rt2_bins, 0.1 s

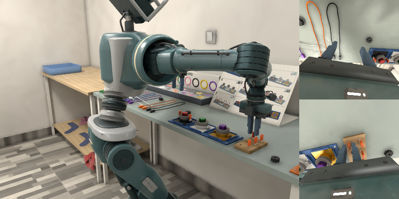R 408 -335 47, 0 0 -100, 18 -98 0, 17. L 381 198 130, -1 0 -100, 1 -100 0, 70. Base. Camera -372 -1037 456, 41 87 -26, 90 -43 -3

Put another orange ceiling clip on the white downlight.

0 128 128 128 128 128 128 255 128 128 128 128 128 128 93 128 128 128
